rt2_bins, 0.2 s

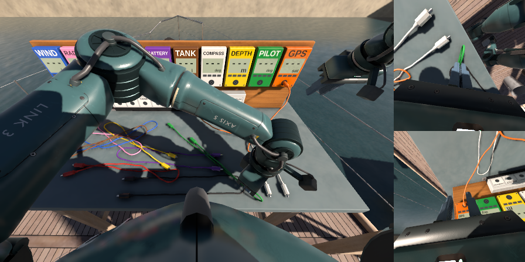R 503 -369 212, 50 0 -86, -1 100 0, 31. L 281 -151 34, 1 0 -100, -68 74 -1, 3. Base. Head 0 46. Camera 110 0 440, 70 0 -72, 0 -100 0

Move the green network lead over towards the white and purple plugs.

0 128 128 128 128 128 128 183 127 127 123 128 128 128 255 128 128 128 128 128
